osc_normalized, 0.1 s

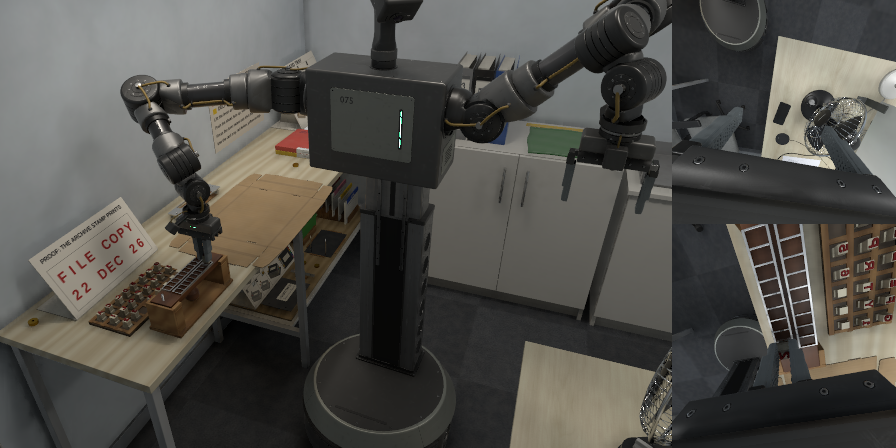R 352 -398 130, 0 1 -100, 4 -100 -1, 15. L 354 525 501, 0 0 -100, 0 100 0, 110. Base. Camera 1315 448 976, -77 -36 -52, -41 91 -2

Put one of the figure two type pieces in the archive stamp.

[-0.002, -0.002, -0.013, 0.000, 0.000, 0.000, 0.86, 0.000, 0.000, 0.000, 0.000, 0.000, 0.000, -1.00, 0.000, 0.000, 0.000]
